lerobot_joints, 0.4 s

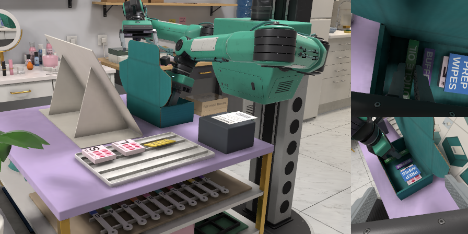R joints 101 78 -79 129 -61 55 -16, 461 -208 218, 29 73 -62, 93 -38 -1, 110. L joints 101 24 -99 122 -106 84 99, 499 25 44, 39 0 -92, -1 -100 0, 14. Torso joints 523. Base. Camera 1219 1019 406, -58 -76 -30, -80 60 3
{"right_j1.pos": 101.3, "right_j2.pos": 77.5, "right_j3.pos": -79.2, "right_j4.pos": 129.5, "right_j5.pos": -60.7, "right_j6.pos": 54.7, "right_j7.pos": -15.9, "right_grip.pos": 100, "left_j1.pos": 101.1, "left_j2.pos": 23.8, "left_j3.pos": -98.6, "left_j4.pos": 121.7, "left_j5.pos": -106.3, "left_j6.pos": 84.2, "left_j7.pos": 99.1, "left_grip.pos": 13, "t1.pos": 522.6, "forward.pos": 0.0, "left.pos": 0.0, "turn_left.pos": 0.0}

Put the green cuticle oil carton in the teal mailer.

{"right_j1.pos": 101.3, "right_j2.pos": 77.6, "right_j3.pos": -79.2, "right_j4.pos": 129.5, "right_j5.pos": -60.7, "right_j6.pos": 54.6, "right_j7.pos": -16.0, "right_grip.pos": 100, "left_j1.pos": 99.3, "left_j2.pos": 23.6, "left_j3.pos": -100.2, "left_j4.pos": 121.0, "left_j5.pos": -108.9, "left_j6.pos": 83.1, "left_j7.pos": 99.3, "left_grip.pos": 24, "t1.pos": 522.5, "forward.pos": 0.1, "left.pos": -0.2, "turn_left.pos": 0.0}
